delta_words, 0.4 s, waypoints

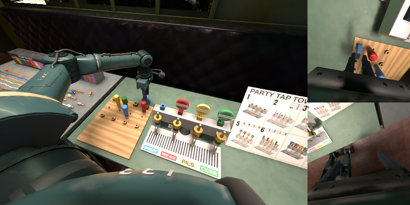R 460 201 -36, 0 100 0, 85 0 -52, 110. L -44 458 522, 0 100 0, -34 0 -94, 20. Base. Head 32 45. Camera 585, 0 71 71, 100 0 0

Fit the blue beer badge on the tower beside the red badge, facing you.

R right 0 L down 46 tipaway 0 B500500500 E500500
